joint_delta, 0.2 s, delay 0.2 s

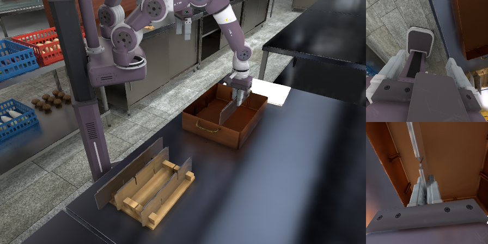R joints 25 47 12 88 -3 31 -57, 469 -389 121, 1 -3 -100, -56 82 -3, 10. L joints -41 24 -11 112 0 55 41, 346 -60 337, 0 0 -100, 0 -100 0, 94. Torso joints 772. Base. Camera -114 -1187 685, 31 76 -57, 93 -38 1

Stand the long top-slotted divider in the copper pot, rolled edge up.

R495529507483488484514490 L501500500500500500499500 B500500500
